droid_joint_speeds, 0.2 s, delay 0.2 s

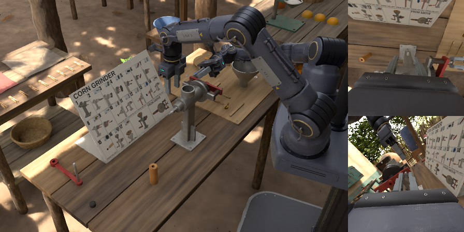R joints 62 103 83 98 140 -38 -47, 521 -48 1016, 26 96 -1, 83 -23 -50, 14. L joints -18 47 -6 72 -16 67 7, 567 107 1045, 0 0 -100, -25 -97 0, 43. Torso joints 597. Base. Camera 93 1148 1856, 32 -70 -64, -91 -41 -1

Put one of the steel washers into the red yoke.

[0.00, 0.00, 0.00, 0.00, 0.00, 0.00, 0.00, 1.00, 0.00, 0.00, 0.00, 0.00, 0.00, 0.00, 0.00, 0.60, 0.000, 0.000, 0.000, 0.00]
